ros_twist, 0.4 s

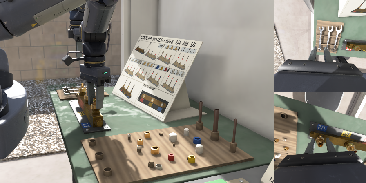R 381 35 858, 0 0 -100, -33 94 0, 37. L 409 492 950, 0 0 -100, 0 -100 0, 24. Base. Camera 195 -843 1131, 34 91 -26, 94 -35 1

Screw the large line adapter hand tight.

right_twist: {linear: {x: -0.001, y: -0.001, z: 0.000}, angular: {x: 0.00, y: 0.00, z: -0.01}}
right_gripper: {position: 0.000}
left_twist: {linear: {x: 0.000, y: 0.000, z: 0.000}, angular: {x: 0.00, y: 0.00, z: 0.00}}
left_gripper: {position: 0.024}
cmd_vel: {linear: {x: 0.000, y: 0.000}, angular: {z: 0.000}}
